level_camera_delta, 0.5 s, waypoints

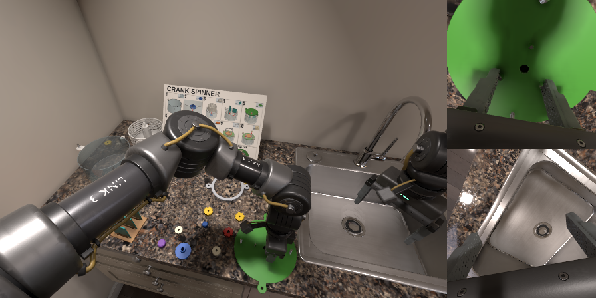R 377 464 251, 0 100 0, -54 0 84, 110. L 142 654 258, 0 100 0, 21 0 98, 57. Base. Camera 677, 0 69 72, 100 0 0

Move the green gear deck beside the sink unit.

R500500500 L499498501500500500513 B500500500
